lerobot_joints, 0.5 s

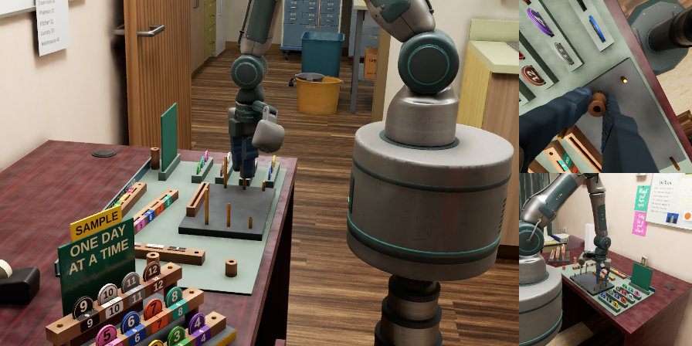R joints -4 36 132 -2 12 -44, 421 28 71, 0 -1 -100, -77 64 -1, 21. Torso joints 194. Base. Camera -34 1436 616, 27 -90 -35, -95 -30 3
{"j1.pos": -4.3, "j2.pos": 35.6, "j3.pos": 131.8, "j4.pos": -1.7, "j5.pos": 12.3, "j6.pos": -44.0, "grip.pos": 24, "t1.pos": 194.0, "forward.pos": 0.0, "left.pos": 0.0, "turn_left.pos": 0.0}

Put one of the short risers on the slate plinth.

{"j1.pos": -4.2, "j2.pos": 40.9, "j3.pos": 131.0, "j4.pos": -2.5, "j5.pos": 7.8, "j6.pos": -43.3, "grip.pos": 0, "t1.pos": 194.0, "forward.pos": 0.0, "left.pos": -0.2, "turn_left.pos": 0.0}
